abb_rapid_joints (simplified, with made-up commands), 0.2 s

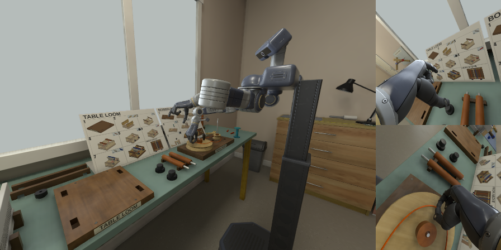R joints -7 75 -86 54 88 -65 -32, 485 136 81, -1 -25 -97, 0 97 -25, 0, tips 18 40 107, 19 52 108, 7 45 63, -10 43 56, -22 42 51. L joints 82 96 -83 131 39 -80 90, 461 340 300, 39 13 -91, -76 -51 -40, 57, tips 15 2 124, 15 -96 125, 6 -44 74, -10 -40 66, -22 -39 60. Torso joints 708. Base. Camera -133 910 438, 65 -73 -21, -75 -66 0
T_ROB_R: MoveAbsJ [-6.8,75.5,-85.9,54.2,87.8,-65.3,-32.0], v10, fine, tool0;
T_ROB_R: g_MoveTo 0.0;
T_ROB_R: Set_thumb [17.9,40.2,107.3];
T_ROB_R: Set_index [19.3,51.7,108.2];
T_ROB_R: Set_middle [6.6,44.8,62.7];
T_ROB_R: Set_ring [-10.1,42.7,55.6];
T_ROB_R: Set_little [-21.8,41.6,51.1];
T_ROB_L: MoveAbsJ [81.7,96.4,-83.0,130.8,39.2,-79.7,89.7], v10, fine, tool0;
T_ROB_L: g_MoveTo 56.6;
T_ROB_L: Set_thumb [15.1,1.8,124.1];
T_ROB_L: Set_index [15.4,-95.5,125.4];
T_ROB_L: Set_middle [6.4,-44.0,74.5];
T_ROB_L: Set_ring [-9.9,-40.3,65.8];
T_ROB_L: Set_little [-21.8,-39.0,59.7];
Set_torso [708.2];
Set_base [0.0,0.0,0.0];

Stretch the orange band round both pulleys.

T_ROB_R: MoveAbsJ [-6.5,75.5,-85.9,54.6,87.7,-65.3,-31.8], v10, fine, tool0;
T_ROB_R: Set_thumb [21.4,64.7,87.5];
T_ROB_R: Set_index [24.0,30.0,89.4];
T_ROB_R: Set_middle [6.6,44.6,63.3];
T_ROB_R: Set_ring [-10.6,42.3,55.8];
T_ROB_R: Set_little [-21.2,40.9,51.4];
T_ROB_L: g_MoveTo 57.0;
T_ROB_L: Set_thumb [15.0,1.9,124.6];
T_ROB_L: Set_index [15.4,-95.7,125.4];
T_ROB_L: Set_middle [6.4,-44.1,73.7];
T_ROB_L: Set_ring [-10.1,-40.0,65.7];
T_ROB_L: Set_little [-21.6,-39.1,59.9];
